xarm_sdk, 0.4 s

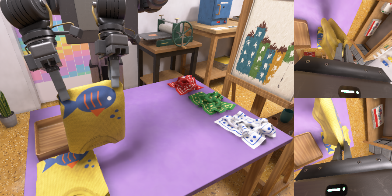R 662 -120 1102, 37 23 -90, 90 17 41, 7. L 626 7 1103, 46 -8 -89, 85 32 41, 7. Base. Camera 1095 -14 1335, -83 20 -52, 24 97 0
right.set_servo_cartesian([662.2, -119.7, 1102.1, 155.5, -8.0, 104.6])
right.set_gripper_position(53)
left.set_servo_cartesian([626.4, 6.6, 1102.8, 155.0, 12.2, 104.7])
left.set_gripper_position(54)
base.move(0.0, 0.0, 0.0)

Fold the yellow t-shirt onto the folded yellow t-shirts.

right.set_servo_cartesian([660.7, -120.4, 1102.9, 155.4, -8.0, 104.8])
right.set_gripper_position(43)
left.set_servo_cartesian([625.0, 6.1, 1103.9, 154.9, 12.2, 104.8])
left.set_gripper_position(49)
base.move(60.8, -2.1, -4.3)
